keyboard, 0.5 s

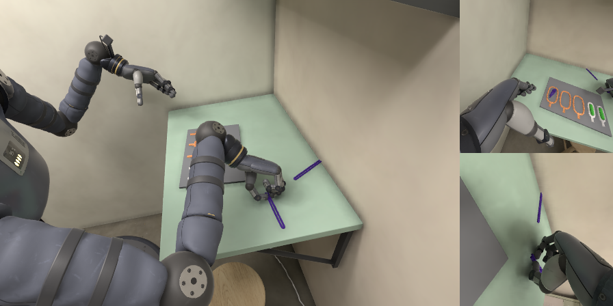R 57 490 380, 17 83 -53, 97 -5 24, 0, tips 18 36 107, 20 55 108, 6 43 71, -10 40 63, -21 39 57. L -277 349 724, 38 72 -58, -77 -9 -63, 96, tips 15 12 123, 21 -106 124, 4 -106 125, -13 -107 122, -28 -104 102. Base. Camera 491, -6 65 76, 100 10 0

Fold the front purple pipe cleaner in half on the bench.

R> a3 r46 w13 i9 q3 j5 thumb -1 -5 3 index -1 4 3 middle 0 0 -4 ring 0 0 -4 little 0 0 -3
